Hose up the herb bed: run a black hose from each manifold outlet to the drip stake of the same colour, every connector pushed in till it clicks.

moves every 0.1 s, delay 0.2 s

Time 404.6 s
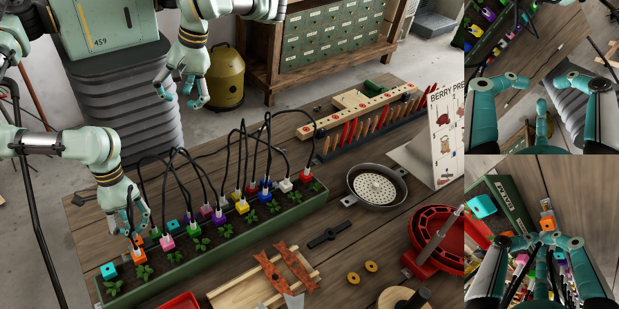C545 R441678363518595475535518592007t500487644i508505643m489506644e360612384 L471618415477597498407478472041t500529633i524486632m475485633e523581471

L507500524498524493500
L507500524498524493500
L506500524498525492500
Rt499524484i474483476m528480475 L506500524498524492500
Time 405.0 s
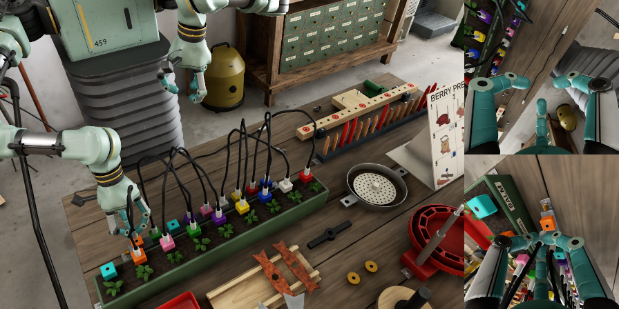C545 R441678363518595475535518592007t500487644i508505643m489506644e360612383 L474619423486599501401486500041t500529633i524486632m475485633e526577476

L506499524498524492500
L506500522498522493500
L505499519498519494500
L503500514499513496500
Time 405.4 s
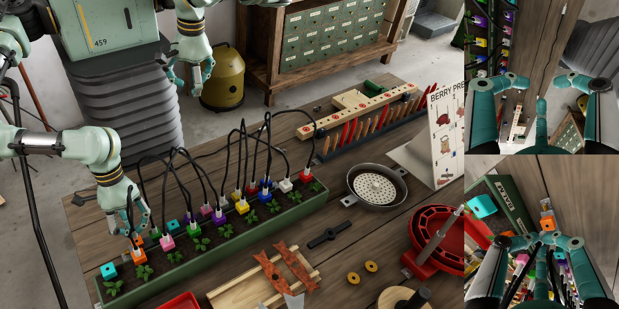C545 R441678363518595475535518592007t500487644i508505643m489506644e360612383 L476619430495600501404495527041t500529633i524486632m475485633e527573480

L501499508499508498500
hold
hold
hold
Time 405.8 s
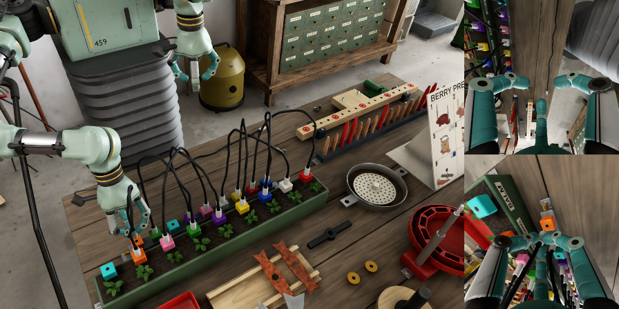C545 R441678363518595475535518592007t500487644i508505643m489506644e360612383 L477619434499600500409499540041t500529633i524486632m475485633e528571482

hold
hold
R499498501
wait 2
R498500501501500500500
R498501502502499501500t499524484i475483477m528481475 L499499501
R498504502
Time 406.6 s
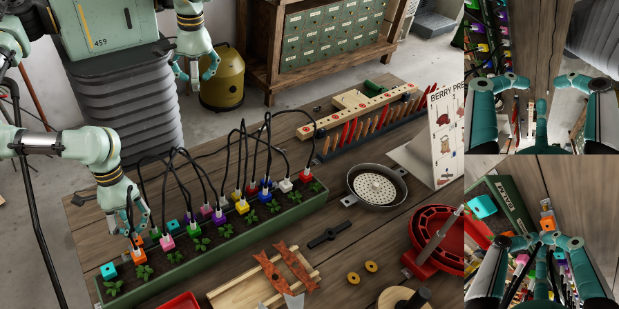C545 R441678363518595475535518592007t500487644i508505643m489506644e360612383 L477619434499600500409499541041t500529633i524486632m475485633e528571482

R498505502502499501500
R499507502
R499506501
R500506501
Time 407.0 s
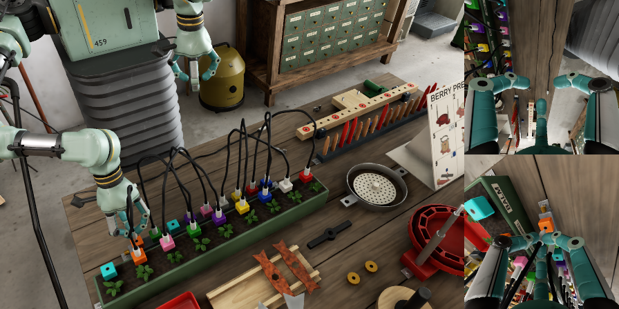C545 R440680364517596477534516593007t500487644i508505643m489506644e360613384 L477619434499600500409499541041t500529633i524486632m475485633e528571482

R500506501
R500506501
R499505501
hold
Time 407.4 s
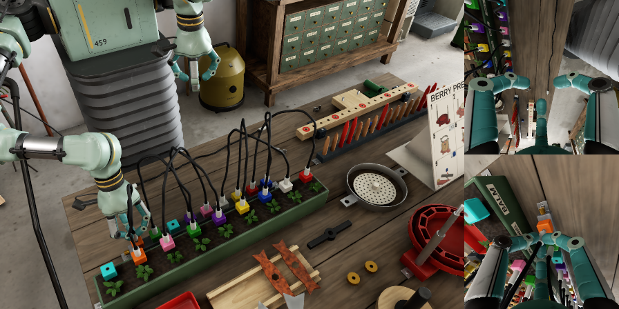C545 R440682364517596477534516593007t500487644i508505643m489506644e360615384 L477619434499600500409499541041t500529633i524486632m475486633e528571482

Ri472484475m531483474
hold
L500499500
hold
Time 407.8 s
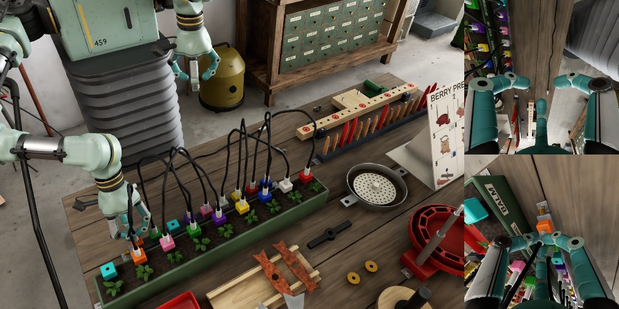C545 R440682364517596477534516593007t500487644i508505643m489506644e360615384 L477619434499600500409499541041t500529633i524486632m475485633e528571482

hold
R499503501
hold
R499505501
R499506501
R499509501
R498512501
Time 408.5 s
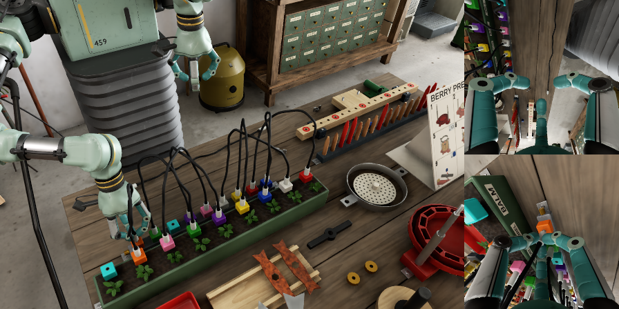C545 R440682364517596477534516593007t500487644i508505643m489506644e360615384 L477619434499600500409499541041t500529633i524486632m475485633e528571482

R498514501
R498515501
R498516501
R498516501
